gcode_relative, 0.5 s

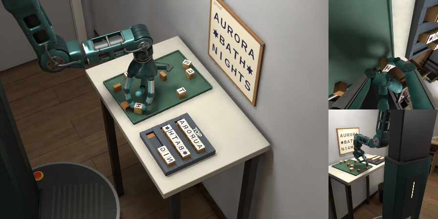R 378 29 36, -16 -46 -87, -28 -83 49, 32, tips 0 30 107, 19 11 157, -19 11 157. Base. Camera 391 -1190 1357, 4 67 -74, 100 -8 -2

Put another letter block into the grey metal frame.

G91 G1 X12.3 Y-44.6 Z33.4 A0.1 B-0.2 C11.7 S17.2
